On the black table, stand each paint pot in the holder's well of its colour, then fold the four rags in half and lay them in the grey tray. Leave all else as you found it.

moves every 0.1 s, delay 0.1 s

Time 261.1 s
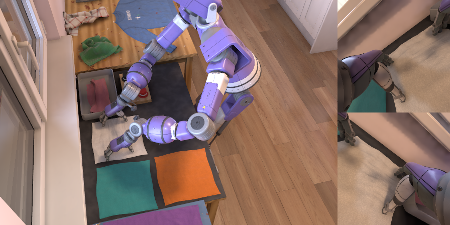C551 R430848515499600500402499478096t515488623i521606624m504607626r487607621e482795591 L441847467499600500598501522096t515513623i522395624m504394625r488393621e532773450

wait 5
R500501500 L500501500
R500502500 L500502500
R500503500 L500503500
R500504500 L499504500
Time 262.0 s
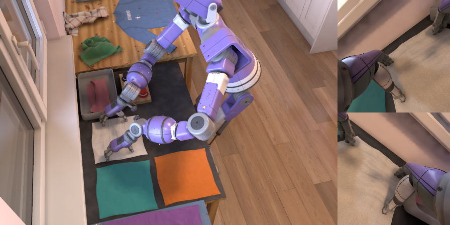C551 R430849514499600500402499478096t515488623i521606624m504606626r487607621e483795591 L441848467499600500598501522096t515513623i522395624m504394625r488393621e532773450

R500504500m501500499 L499504500
L500504500
Rm501500500 L500504500
L500505500
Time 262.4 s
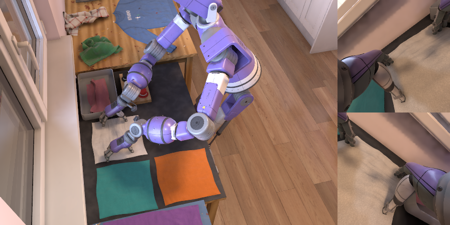C551 R430849514498600500402498478096t515488623i521606624m504607625r487607621e483795590 L441849467498600500598502522096t515513623i522395624m504394625r488393621e532774451

R500504500 Lm500499501
Lt501498501
hold
Rm501500501 Lm500498500
L501505500500500499500
hold
Rt501501500 Lm500498500
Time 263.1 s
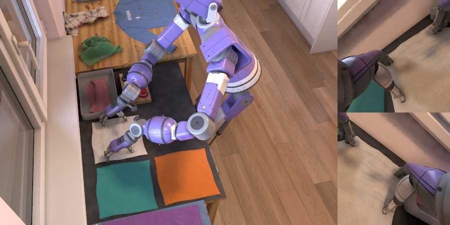C551 R430849514498600500402498478096t515488623i521606624m504606625r487607621e483795590 L441849467498600499598502522096t515513623i522395624m504394625r488393621e532774451

R500504500500500499500t501503500 Lm500498500
Rt501504501
R500504500 Lt501498500
Lm501497500
hold
